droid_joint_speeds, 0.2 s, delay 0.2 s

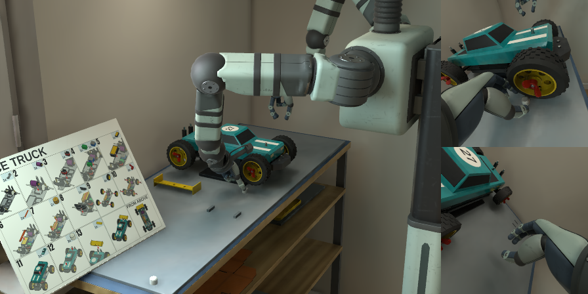R joints 141 17 1 136 7 32 -12, 432 -235 149, 0 0 -100, 100 -1 0, 23, tips 12 21 104, 20 57 105, 5 58 105, -9 34 55. L joints 99 30 27 101 -14 -10 -59, 415 66 37, -37 -33 -87, -66 75 -1, 18, tips 13 -18 105, 13 -61 105, 5 -36 62, -8 -34 56. Torso joints 776. Base. Camera -383 1565 772, 47 -81 -35, -87 -49 -1

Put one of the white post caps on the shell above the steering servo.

[0.00, 0.00, 0.00, 0.00, 0.00, 0.00, 0.00, 0.70, 0.000, 0.000, 0.000, 0.000, 0.000, 0.000, 0.000, 0.000, 0.000, 0.000, 0.000, 0.000, -0.02, 0.00, -0.01, -0.01, -0.01, 0.01, -0.01, 0.78, 0.000, 0.000, 0.000, 0.004, 0.005, -0.002, 0.000, 0.000, 0.000, 0.000, 0.000, 0.000, 0.000, 0.000, 0.000, 0.00]
